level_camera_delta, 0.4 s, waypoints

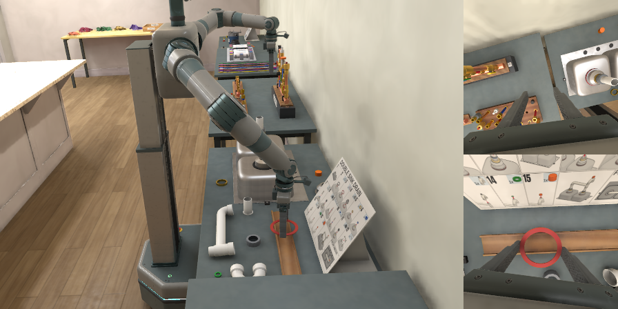R 165 931 1343, 0 100 0, -18 0 -98, 107. L 204 557 2349, 0 100 0, -10 0 -99, 67. Base. Camera 984, -2 42 91, 100 4 0

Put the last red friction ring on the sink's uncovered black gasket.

R486394620500501500499 L500500500500500500500 B500500500
